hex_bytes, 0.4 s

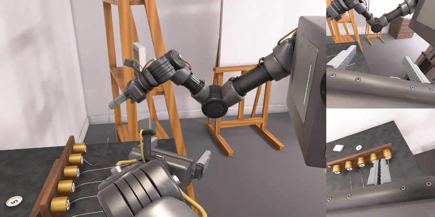R -183 363 902, -82 57 0, 1 0 100, 3. L 25 316 518, 39 19 90, 91 6 -40, 110. Base. Camera 621, -1 39 92, 100 3 0

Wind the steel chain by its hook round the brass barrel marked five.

C2A6B78D985E8377C8F2A800800800800800800000800800800
